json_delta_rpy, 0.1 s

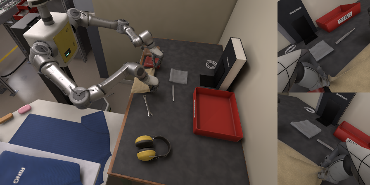R 769 -163 975, -7 13 -99, 99 15 -5, 0, tips 18 46 135, 25 55 136, 7 53 136, -12 52 132. L 770 63 978, -7 -13 -99, -99 15 5, 0, tips 17 -45 135, 18 -56 136, 6 -47 132, -11 -51 132. Base. Camera 822 -878 1820, -12 61 -78, 98 19 -1

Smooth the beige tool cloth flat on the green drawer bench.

{}
